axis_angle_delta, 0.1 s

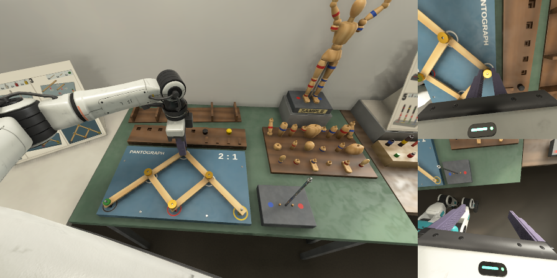R 280 -342 300, 0 0 -100, 0 -100 0, 128. L 484 217 61, 0 0 -100, 95 30 0, 24. Base. Head 16 50. Camera 144 21 564, 62 18 -76, 28 -96 0

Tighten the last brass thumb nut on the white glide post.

right position: 0.0 0.0 0.0
left position: 0.0 0.0 0.0; rotation: 0.00 0.00 -1.00 26.0; gripper: 0.0
base: 0.0 0.0 0.0
